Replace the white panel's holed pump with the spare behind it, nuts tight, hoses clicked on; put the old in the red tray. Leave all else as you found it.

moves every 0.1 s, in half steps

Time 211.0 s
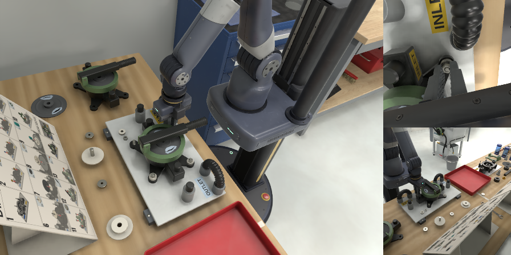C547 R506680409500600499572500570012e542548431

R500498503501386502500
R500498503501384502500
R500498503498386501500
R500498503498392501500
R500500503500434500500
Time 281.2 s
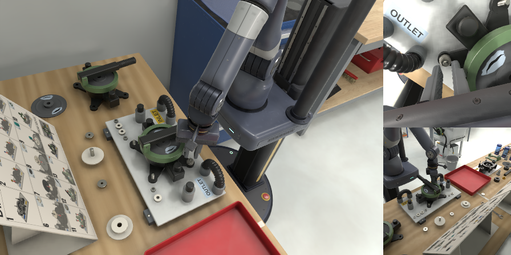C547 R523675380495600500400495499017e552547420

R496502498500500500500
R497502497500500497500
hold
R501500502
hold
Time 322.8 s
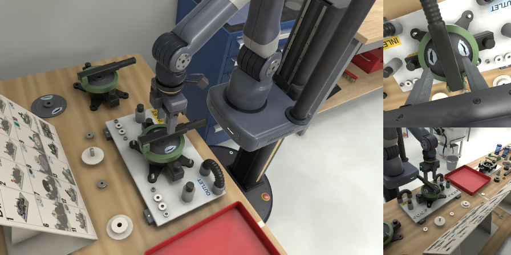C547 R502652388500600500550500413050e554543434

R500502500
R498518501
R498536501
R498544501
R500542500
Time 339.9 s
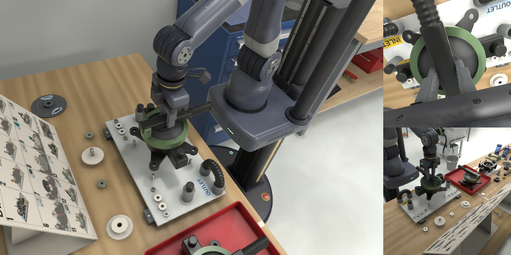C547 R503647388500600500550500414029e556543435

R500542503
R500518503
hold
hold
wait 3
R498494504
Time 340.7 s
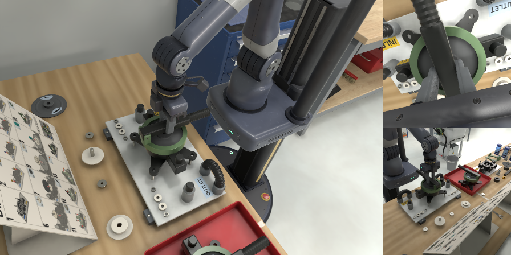C547 R503654388500600500551500414029e553544433

hold
hold
hold
R501498502
R500504500
R500506500
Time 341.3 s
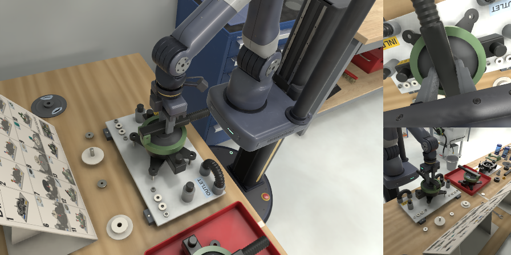C547 R503654388500600500551500414029e553544432

R501506502
R501506502
R501508502
R500508503
R500506503
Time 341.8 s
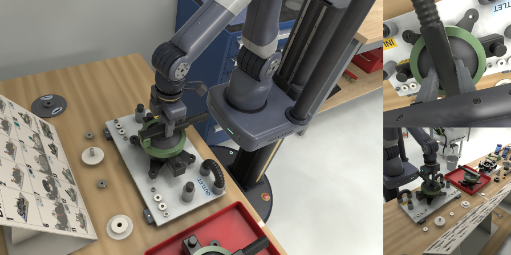C547 R503658388500600500551500414029e551545431

R500506503
R501506502
R501506502
R501506502
R501506502
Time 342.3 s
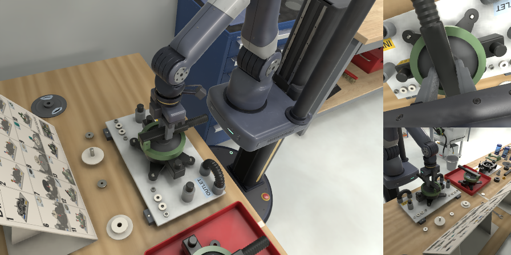C547 R503661388500600500551500414029e550545430

R501506502
R500506503
R500506503
R501504502
R501504502
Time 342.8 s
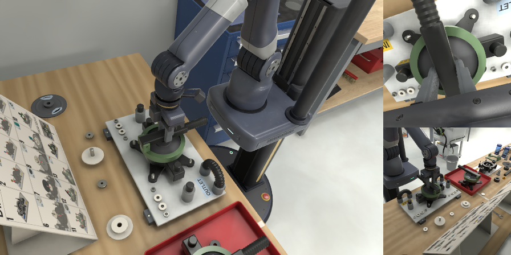C547 R502663388500600500551500414029e548546428

R501502502
R500502503500500500500
hold
hold
R501496502
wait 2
R498496501
R498500501500500500513
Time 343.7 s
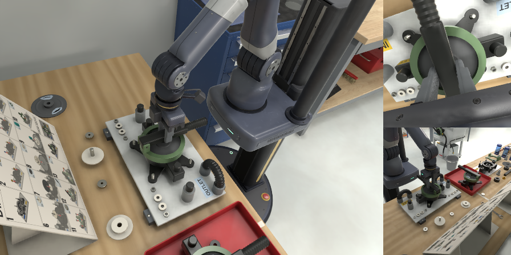C547 R502664388500600500551500414029e548546428

hold
hold
hold
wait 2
R501484502
R501470504500502500500
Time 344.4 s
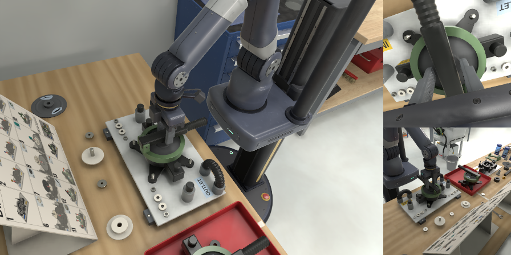C547 R502663388500600500551500414042e549546429

R495460507500510500500
R483462511500522500488
R462476520500548500500
R444492532500574500500
R432498537500590500500
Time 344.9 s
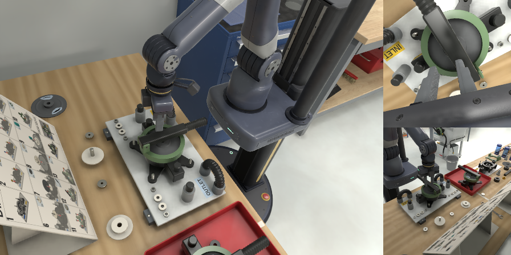C547 R495655392500600500518500402030e549545432

R427500540500598500500
R424500543500600500500
R424500543500600500500
R430500538500592500500
R438506534502582499500
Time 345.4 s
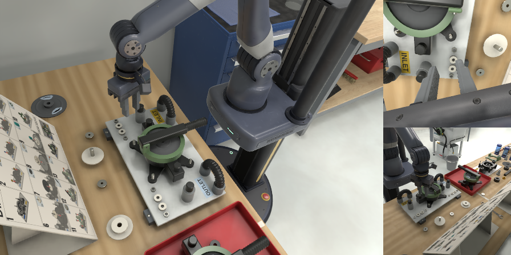C547 R476655402500600499438500421030e538549433

R458526524501556502500
R477552513501534502500
R492578506
R498590504
R501574502
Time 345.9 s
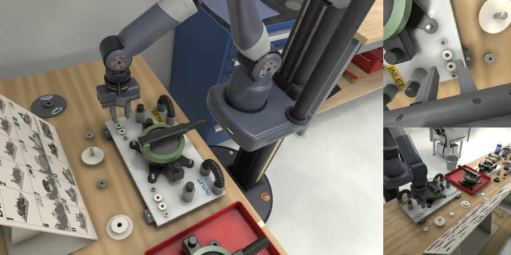C547 R468672407500600500414500450030e526556431

R503548500
R503522500
hold
R501498502500502500500
hold
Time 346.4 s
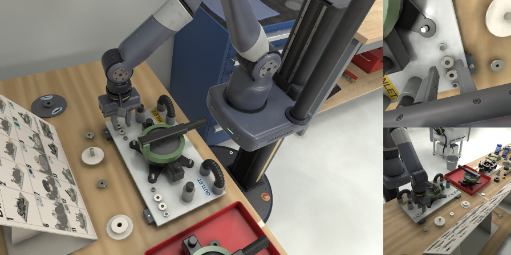C547 R468679406500600500414500449030e522558429

hold
R501510502
R501520502
R501524502
R498522501
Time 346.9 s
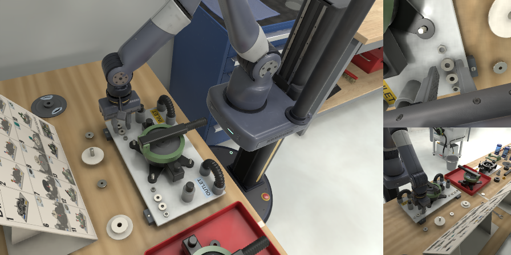C547 R468682406500600500413500450030e520560428

R501518502
R501512502
hold
R500502500
R501500502500500500486
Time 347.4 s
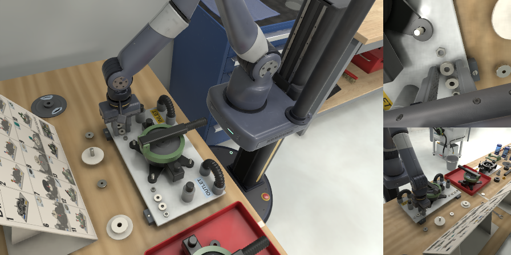C547 R468685406500600500413500450030e519562428

hold
hold
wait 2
R500500500498500501495
hold
hold
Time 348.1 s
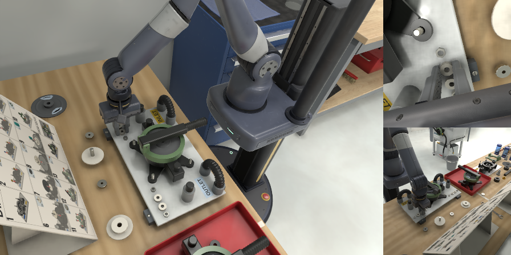C547 R468685406500600500413500450020e519562428

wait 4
R503500500
hold
hold
hold
R501482502
R503464500500498500500
R508456494500494500500
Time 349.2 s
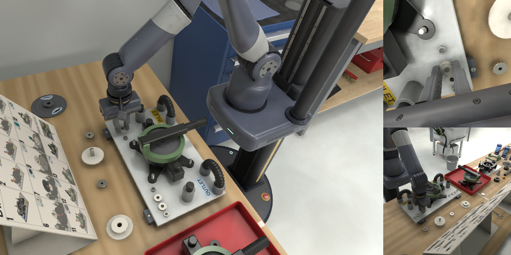C547 R468681406500600500414500449020e521560429

R519458482500486500500
R537474463500472500500
R550492450500460500500
R545500454500464500500
R531500468500476500500
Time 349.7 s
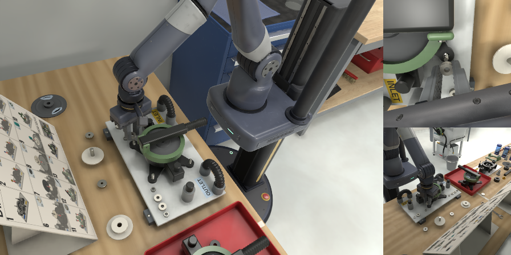C547 R478676396500600500429500429020e529556425

R514498486500488500500
hold
R501500502499500498500
hold
hold
hold
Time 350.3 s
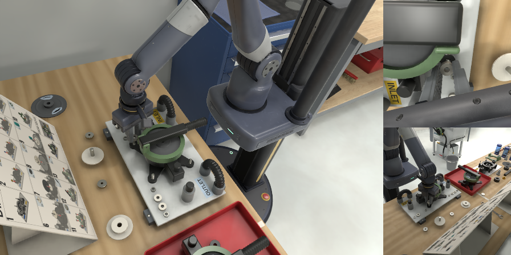C547 R479676394500600500433500425020e529556424

R500502503
R500508503
R498510501
R500510500
R501508502
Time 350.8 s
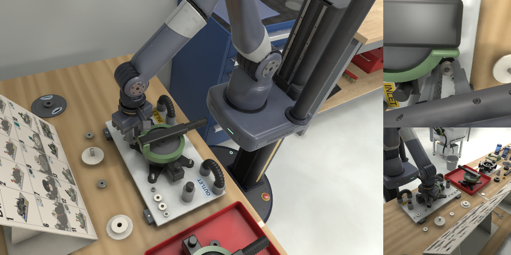C547 R479679394500600500433500425020e528557423

R501510502
R501510502
R501510502
R501508502
R500508503
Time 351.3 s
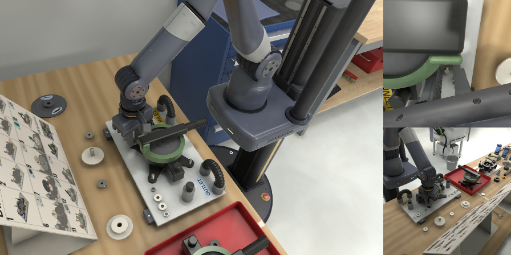C547 R479682394500600500433500425020e526558423

R501510502
R501510502
hold
hold
R501498502
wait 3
R501500502500500500510
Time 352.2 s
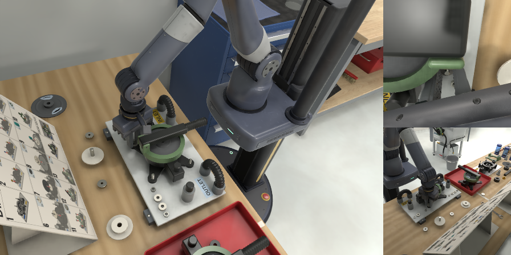C547 R479683394500600500433500425020e526559422

R501502502500500500507
hold
hold
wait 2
R500484503
R498468504500502500503
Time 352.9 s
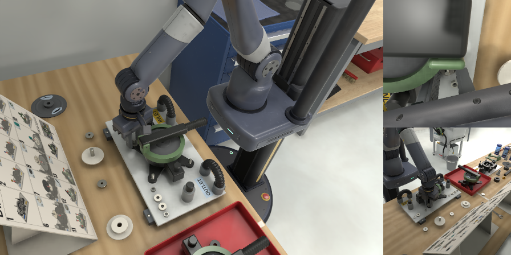C547 R479682394500600500433500425027e526558422

R492464512500506500500
R482468525498512501500
R464482547500522500500
R447494565500532500500
R446500567500534500500
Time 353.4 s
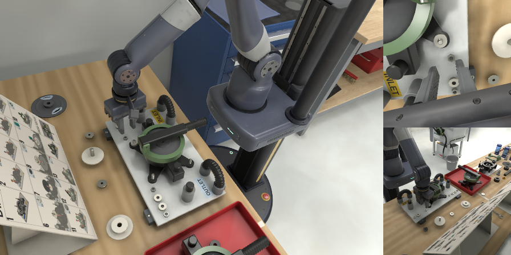C547 R472676404500600500422500437030e526556429

R454500558500528500500
R475510536501516502500
R490516516501508502500
R498510504
R500502503
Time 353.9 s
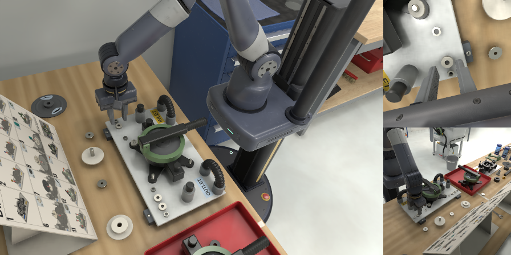C547 R465678412500600500414500450030e521559432

R501500502
hold
hold
R501510502
R501520502
R501524502
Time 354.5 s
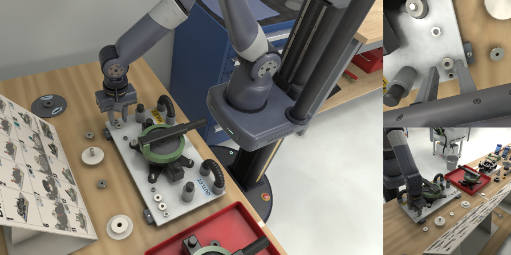C547 R465681413500600500414500450030e519560432

R501522502
R501518502
R501512502
hold
R501502502
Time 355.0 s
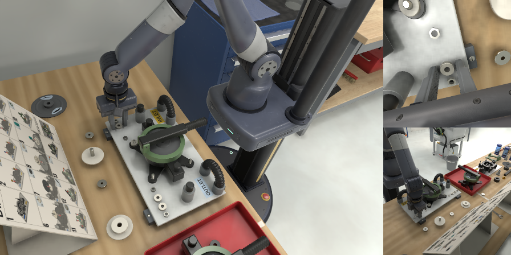C547 R465685413500600500414500450030e517562431

R500500500500500500486
hold
R501500502
hold
hold
R501500502500500500495
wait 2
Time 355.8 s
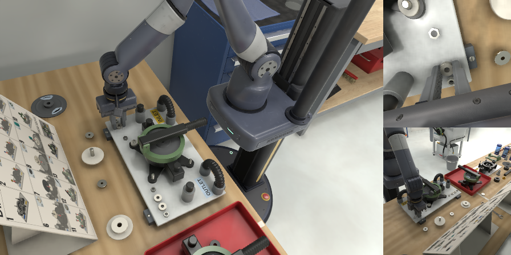C547 R464685413500600500414500450020e517562431

R501484502
R501462502
R502432499
R504414499
R521422501500504500500
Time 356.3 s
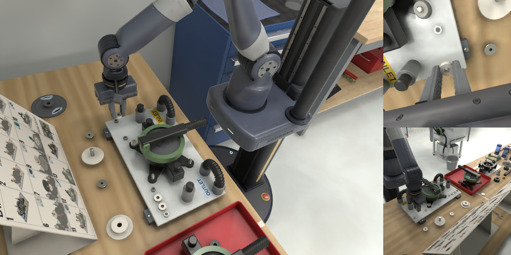C547 R465670412499600500413499450020e524556433

R543446499500510500500
R573474495500516500500
R597492496500520497500
R609498495499524498500
R609500495500524500500
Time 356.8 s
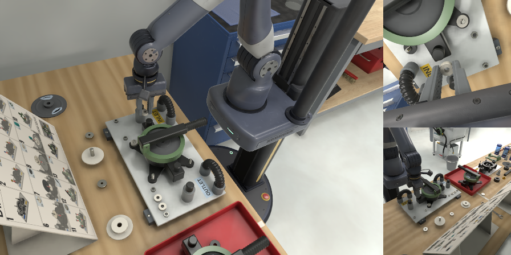C547 R485665411500600500407499464020e541547436

R604500496500522500500
R594506496499520498500
R563526498500514497500
R530544499500508497500
R512548498
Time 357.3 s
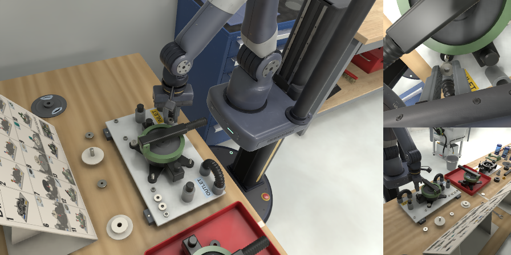C547 R506672410500600500402500479020e549544436

R504540502
R500522503
hold
R501500502
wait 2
R498504501
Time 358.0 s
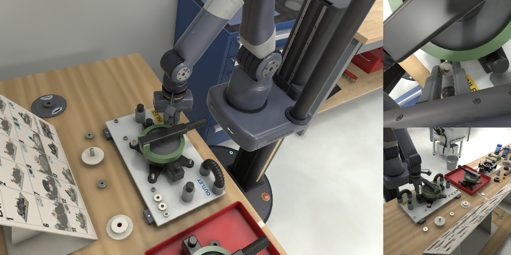C547 R506676410500600500402500479020e545546433

R498508501
R498510501
R501510502
R501510502
R501510502
